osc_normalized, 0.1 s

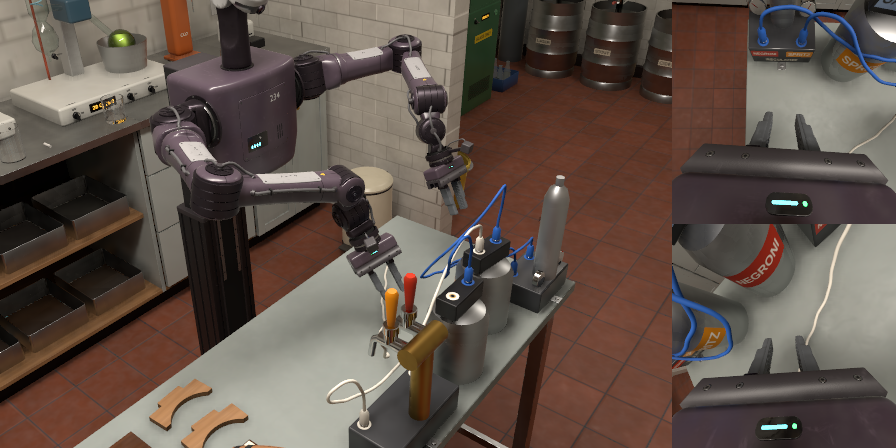R 561 -56 101, 51 8 -86, -45 -82 -34, 32. L 536 268 160, 48 -4 -88, -9 -100 0, 32. Base. Camera 1248 -1088 1041, -54 66 -52, 78 63 -2

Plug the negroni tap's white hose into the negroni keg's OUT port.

[-0.104, 0.128, -0.003, 0.080, 0.114, -0.019, 0.41, 0.000, 0.000, 0.000, 0.000, 0.000, 0.000, 0.42, 0.000, 0.000, 0.000]
